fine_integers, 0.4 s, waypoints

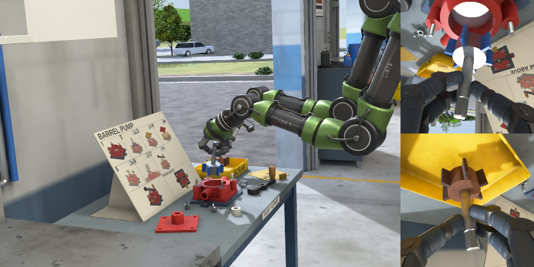R 642 -406 115, 51 34 -79, -48 87 6, 4, tips 0 -11 144, 12 10 146, -12 9 146. L 631 -97 163, 25 -66 -71, 94 35 0, 3, tips 0 10 144, 12 -13 146, -12 -7 145. Camera 406 1560 546, 16 -97 -19, -99 -15 -6
64242,-40649,11489,-5996,24294,2912,372,0,-1103,14384,1152,1023,14615,-1151,936,14596,63085,-9674,16281,13892,20067,-5639,273,0,979,14365,1152,-1261,14567,-1151,-748,14520

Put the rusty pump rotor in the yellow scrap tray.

64132,-40688,8670,-5997,24722,3029,0,0,1297,13084,1151,-1357,13415,-1151,-1446,13214,63038,-9630,16456,13882,20041,-5645,0,0,-1285,13201,1151,1384,13109,-1151,1175,13433
